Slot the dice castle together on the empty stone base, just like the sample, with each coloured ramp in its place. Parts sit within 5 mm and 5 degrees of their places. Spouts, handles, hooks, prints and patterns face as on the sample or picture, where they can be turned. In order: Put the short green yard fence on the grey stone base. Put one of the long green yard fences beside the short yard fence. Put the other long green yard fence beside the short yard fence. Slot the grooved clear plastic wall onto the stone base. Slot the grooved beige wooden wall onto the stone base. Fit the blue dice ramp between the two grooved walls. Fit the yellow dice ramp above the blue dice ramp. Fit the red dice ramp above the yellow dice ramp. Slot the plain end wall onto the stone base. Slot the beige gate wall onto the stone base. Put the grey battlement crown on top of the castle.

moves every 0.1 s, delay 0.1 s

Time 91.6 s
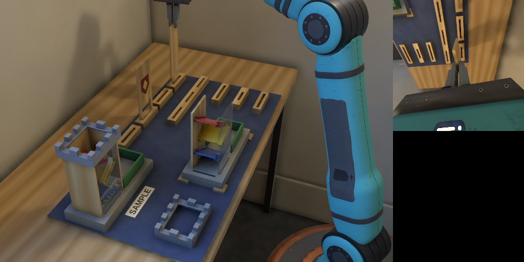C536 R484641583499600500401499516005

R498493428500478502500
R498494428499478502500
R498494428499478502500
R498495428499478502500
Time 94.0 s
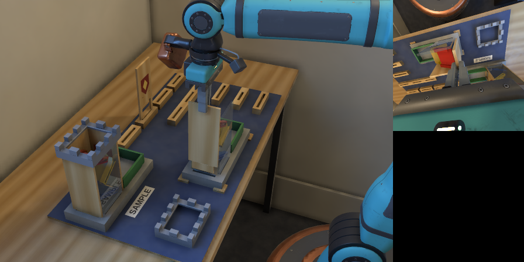C536 R508644476500600500463500407005

hold
hold
R501499500
hold
R501500501
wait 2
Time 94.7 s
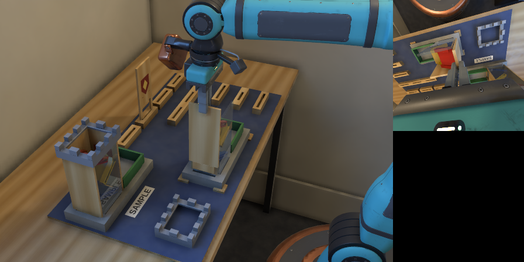C536 R508645477500600500463500407005

hold
R501499500
R502501501
R502502502
R502504502
R502505501
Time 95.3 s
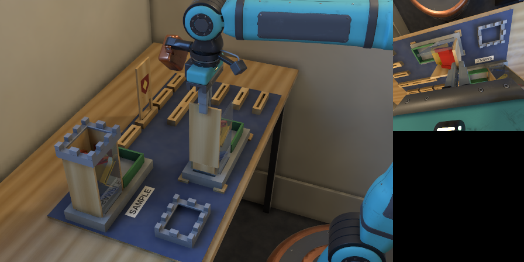C536 R509646477500600500463500407005

R501506500
R501506500
R501506500
R501506500
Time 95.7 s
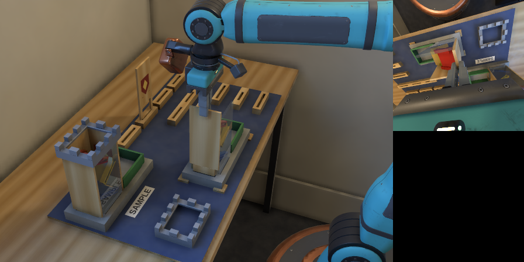C536 R509648477500600500463500407005

R501506500
R501506500
R501506500
R501506499
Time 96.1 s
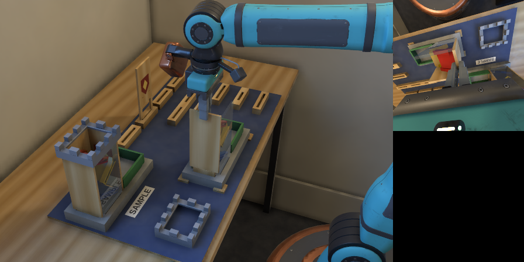C536 R509651477500600500463500407005

R501506499
R501506499
R501506500
R501504500
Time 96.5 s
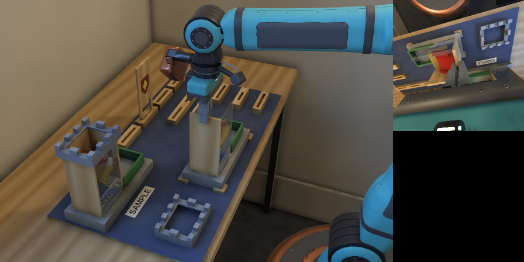C536 R509653477500600500463500407005

hold
hold
R501500500500500500523
hold
hold
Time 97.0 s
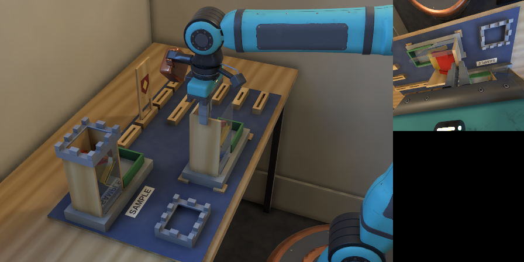C536 R509654477500600500463500407024

hold
R501497499
R501493499
R500486500
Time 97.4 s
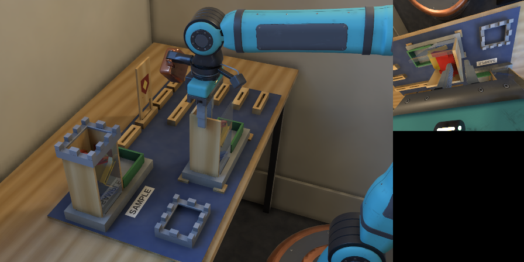C536 R509654477500600500463500407028

R499478503500502500500
R496474507500506500500
R493477513500511500500
R488482519500515500500
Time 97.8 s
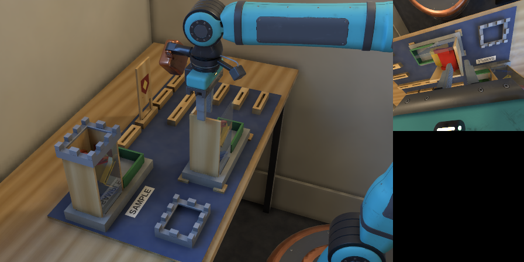C536 R508647479500600500460500408028

R484487526500519500500
R481489531500522500500
R479491535500523500500
R477493538500523500500
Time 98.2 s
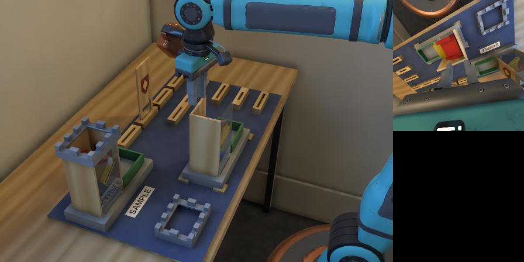C536 R502642488500600500440500420028

R477495539501523500500
R476496540501524500500
R476497539501524500500
R476499539500524500500
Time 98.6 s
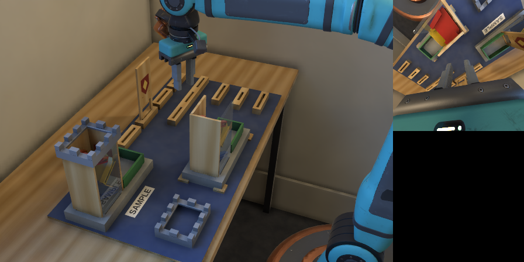C536 R493641501500600500420500440028

R476499540500523500500
R476499540500523500500
R476500540501523500500
R476500539501524500500
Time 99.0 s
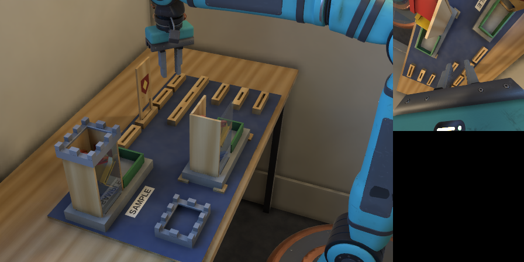C536 R484641515500600500406500465028

R476500539501524500500
R476501539500524500500
R476503539500523500500
R477505539500523500500
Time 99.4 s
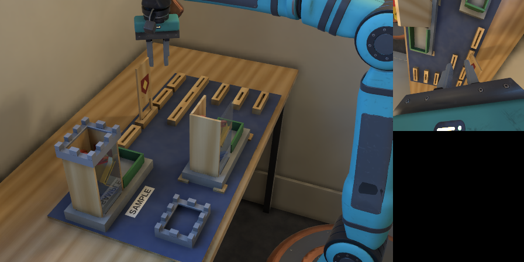C536 R476641529500600500400500493028

R478506537500523500500
R479507534501523500500
R482509529501521500500
R486514523501518500500
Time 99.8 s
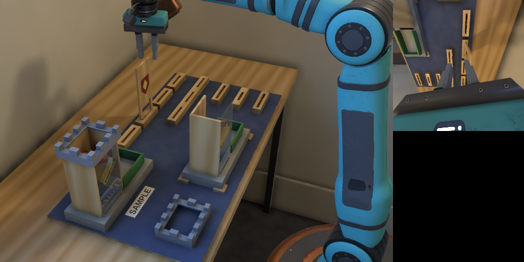C536 R468644541500600500402500521028

R491520516500514500500
R494525509500509500500
R497526504
R499523501
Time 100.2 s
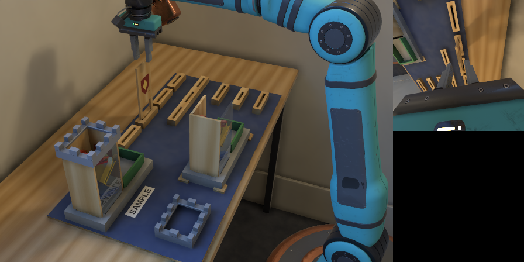C536 R464651547501600500407501536028

R501517500
R501511499
hold
hold
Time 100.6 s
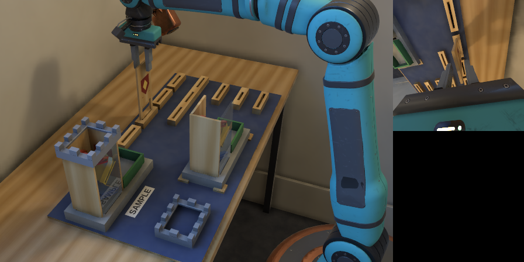C536 R464657547500600500407500537028

hold
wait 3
R500498498
hold
hold
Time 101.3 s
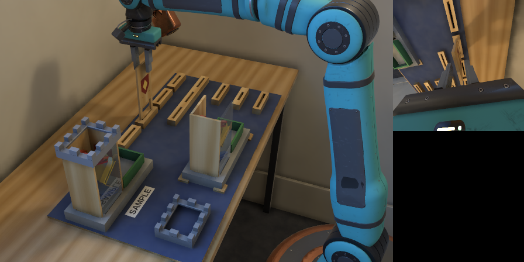C536 R464657547500600500407500536028

R501499499
hold
hold
R501499499500500500472
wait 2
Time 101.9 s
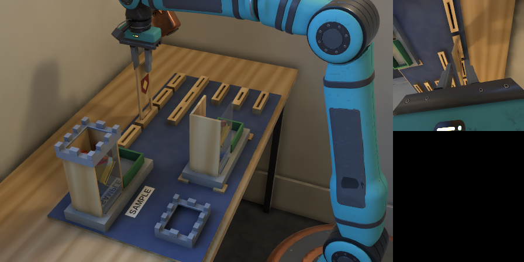C536 R464657547500600500407500536012

hold
R501497499
R501492499
R501485499
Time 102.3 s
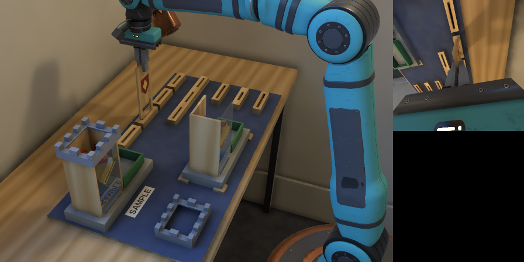C536 R464657547500600500407500536005

R501474499
R503468498500498500500
R507469495500493500500
R512474490500488500500
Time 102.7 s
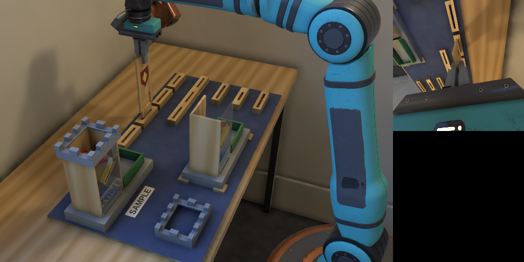C536 R465648546501600500406501534005

R518480486500483500500
R523483481500480501500
R528486478500478501500
R531487476500477500500
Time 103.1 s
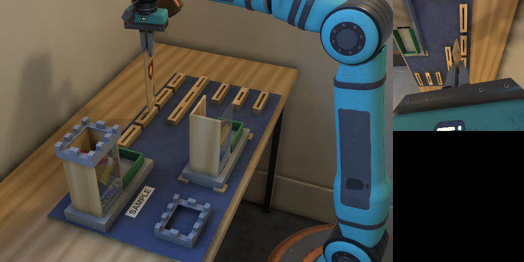C536 R472642541500600500401500512005

R533489474500476500500
R534490474500476500500
R535492473499476500500
R535493473499476500500
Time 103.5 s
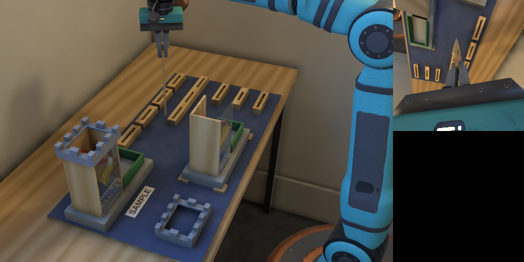C536 R483639532500600500401500483005

R535494473499476500500
R535494473500476500500
R536494473500476500500
R536494473500476500500
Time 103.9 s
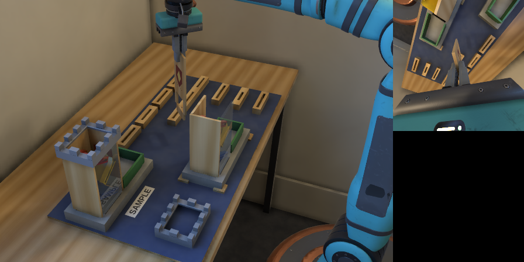C536 R495637523500600499410500456005

R536495474500476500500
R535496474500476499500
R535497473499476499500
R534498473499476499500
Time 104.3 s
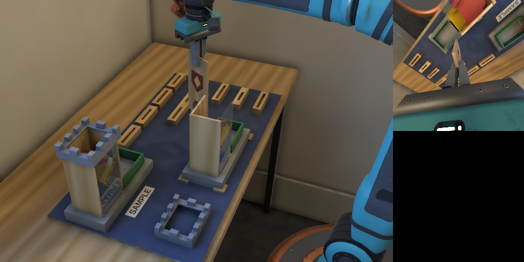C536 R507636515501600499427500432005

R533502474499476500500
R529506476500477500500
R522512480500477501500
R514517482501480501500
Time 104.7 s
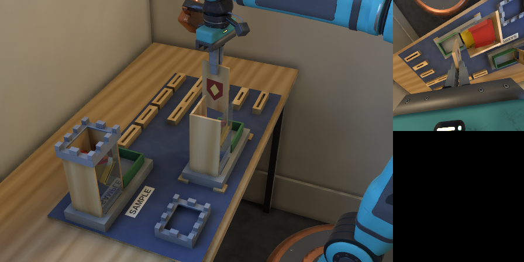C536 R517638507501600499449500414005

R506522484501484501500
R501521485501489501500
R499517488
R499512492
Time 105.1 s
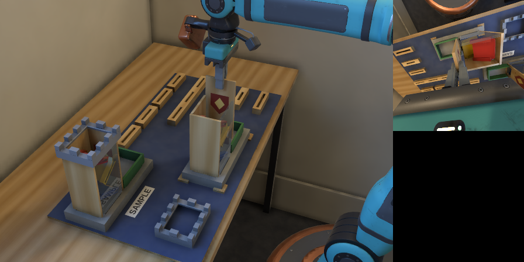C536 R519646501500600501463501407005

hold
R500502498
hold
hold
hold
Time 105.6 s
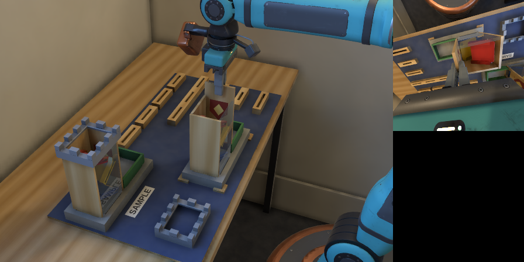C536 R518648500500600500463500407005

R501499499
R500501498
R499503496
R499505497
R500505498
R501505499
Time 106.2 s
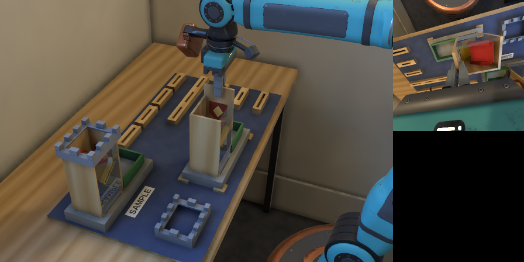C536 R518649500500600500463500407005

R501506499
R501506499
R501506499
R501506500
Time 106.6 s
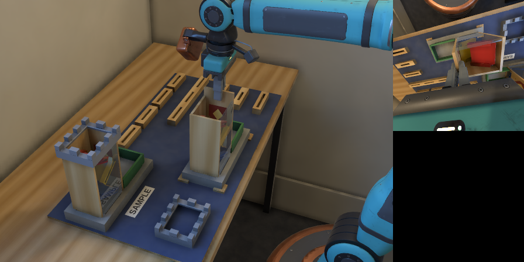C536 R518651500500600500463500407005

R501506500
R500506500
R500506499
R501506499
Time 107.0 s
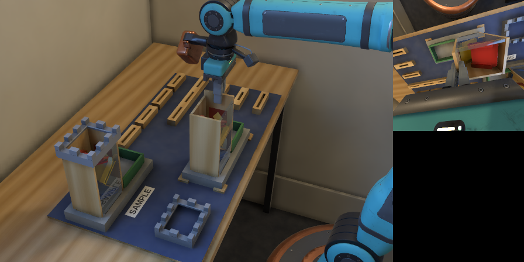C536 R518654500500600500463500407005

R501506499
R501506499
hold
hold
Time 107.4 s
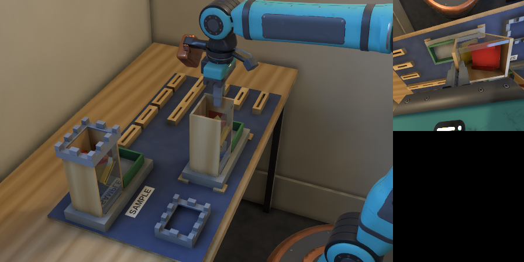C536 R518656500500600500463500407005

hold
R501500500500500500523
hold
hold
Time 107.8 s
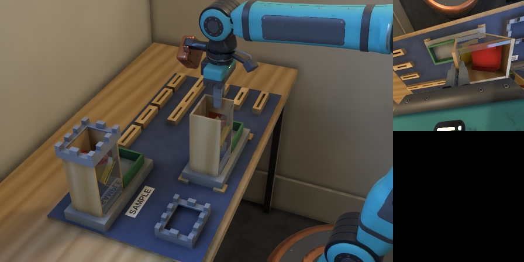C536 R518657500500600500463501407026

hold
R501497499
R501493499
R500487499
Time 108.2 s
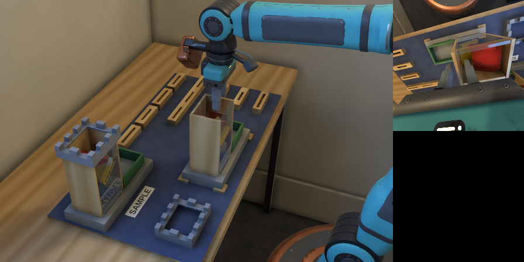C536 R518656500500600500463501407028

R500478499
R499471498500498500500
R496471495500494500500
R492476490500490500503
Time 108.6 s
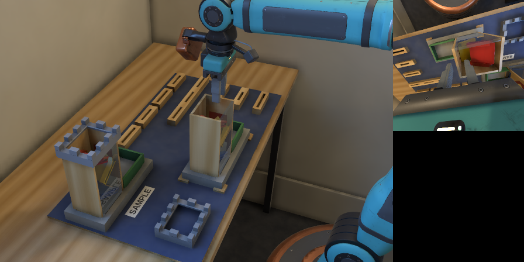C536 R517648499500600501466501406028

R486484484500485500500
R482490479500481500521
R478494474500478500500
R475497471500477501520
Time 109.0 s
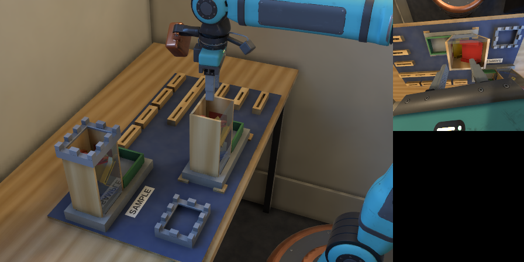C536 R511644493500600501486501401052

R474500468500476501500
R475504466500476501520
R477508465500476500500
R480513465500476500519
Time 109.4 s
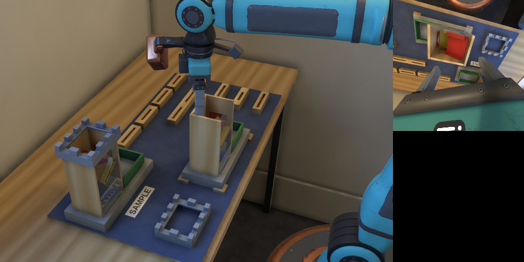C536 R503645481500600502514502401091

R484518464500476500500
R488522463500476500500
R492525462499476500500
R494528462499476500500
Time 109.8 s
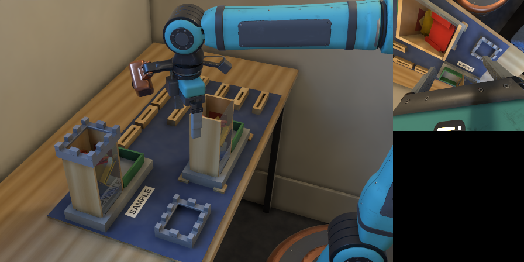C536 R498652469500600502542502409110

R497530462499476500500
R498532463499476500500
R499532464499476500500
R500534465499476500500
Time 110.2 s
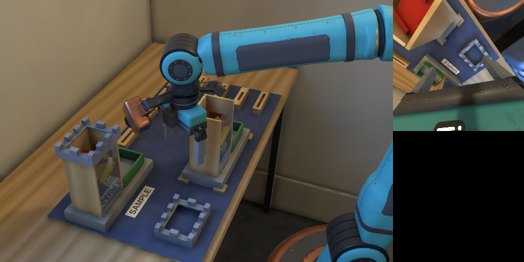C536 R496663456500600501567501425110

R500534466499476500500
R501534467499477500500
R501533470499477500500
R501532474499479500500
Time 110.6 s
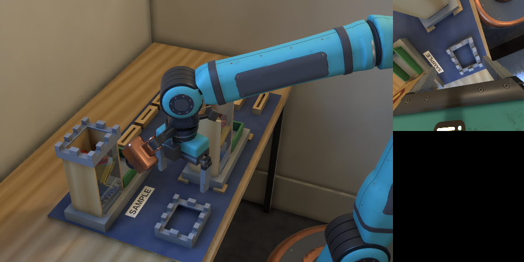C536 R496675444500600501585501447110

R502531481499482500500
R502529487499488500500
R501523493499493500500
R501517497
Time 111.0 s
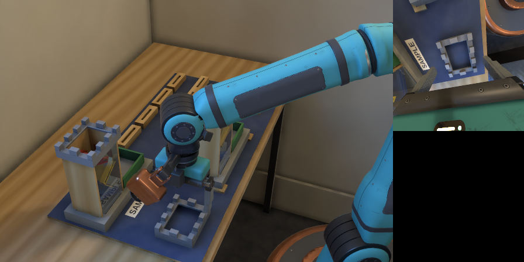C536 R497686439500600500593500463110

hold
R501503500
hold
hold
hold
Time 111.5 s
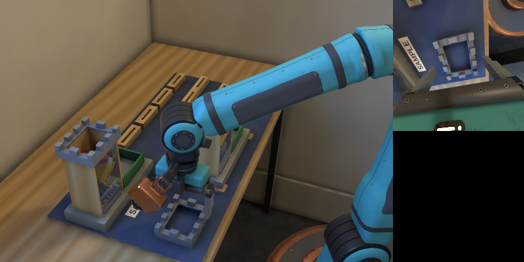C536 R497688439500600500593500463110

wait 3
R501507501
R501516501
R501525501
R501528500
R501524500
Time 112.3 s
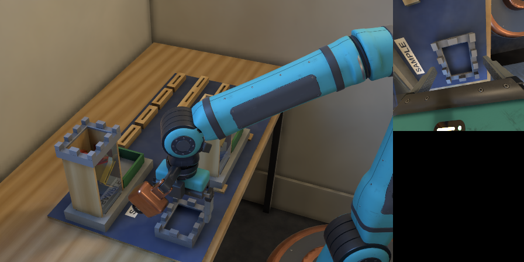C536 R497694439500600500593500463110

R501519500
R501510500
R501504500
hold
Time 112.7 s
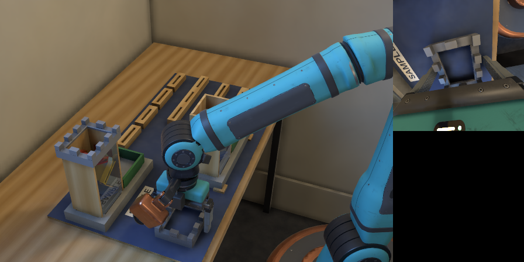C536 R497700439500600500593500463110

R501499500500500500460
R501499500500500500460
R501499500500500500460
R501499500500500500490
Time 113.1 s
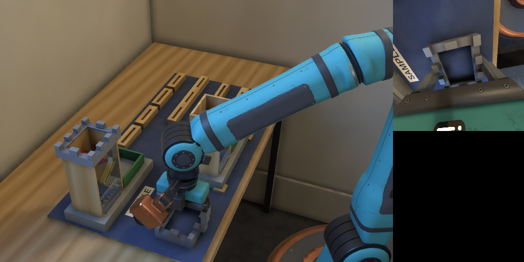C536 R497701439500600500593500463093

R501498500500500500490
R501494500500500500490
R501487501
R501474502
R502462505
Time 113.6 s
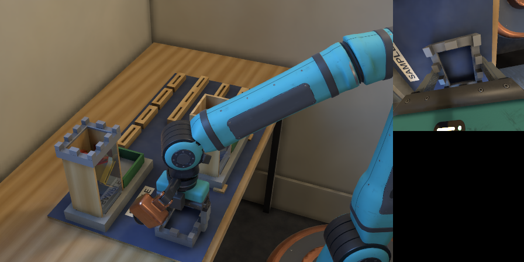C536 R497698439500600500593500463093

R504450510
R506442515
R507437520
R508435522
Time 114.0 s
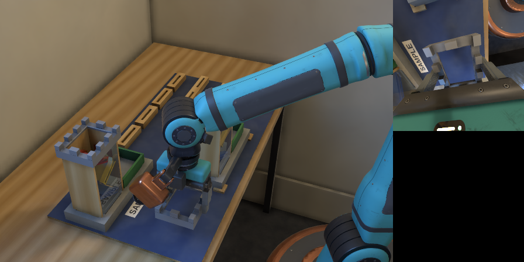C536 R498681443500600500593500463093

R508435524
R509436525
R510438529
R512441533
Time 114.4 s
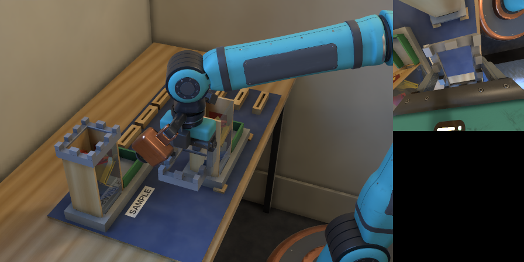C536 R500659451500600499593500463093

R516449541
R519459548
R522472555
R523482558
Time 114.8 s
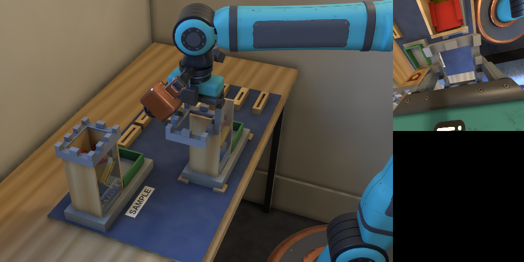C536 R505643465500600499593500464093

R521493556
R519501551
R515510538
R510516525
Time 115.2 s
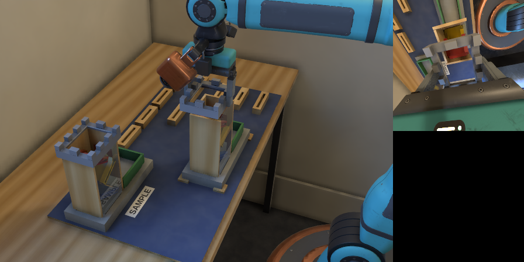C536 R512640484500600499593500463093

R506517512
R503515505
R501508501
hold
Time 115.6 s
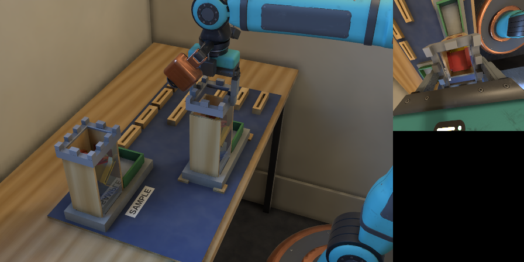C536 R514646489500600500593500463093

hold
hold
R501501499
R501502499
R500504499
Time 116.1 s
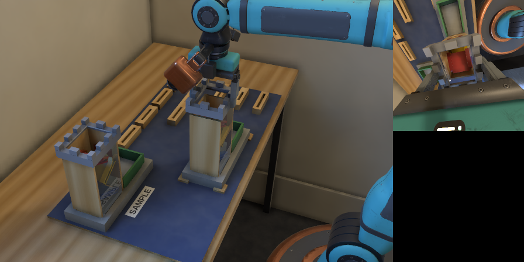C536 R513647489500600500593500463093

R500505499
R500506499
R501506500
R501506500
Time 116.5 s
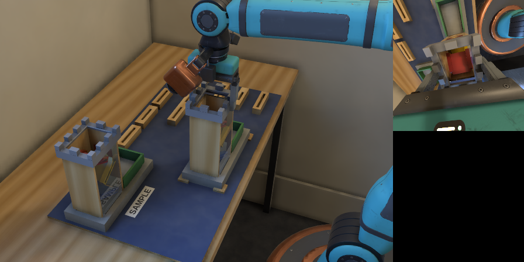C536 R513649488500600500593500463093

R501506500
R501506499
R501506499
R501506499
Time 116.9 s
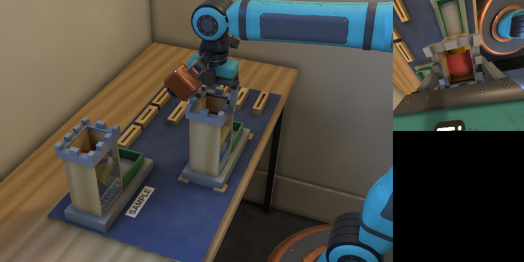C536 R513652488500600500593500463093

R501504500
R501502500
hold
hold
R501499500
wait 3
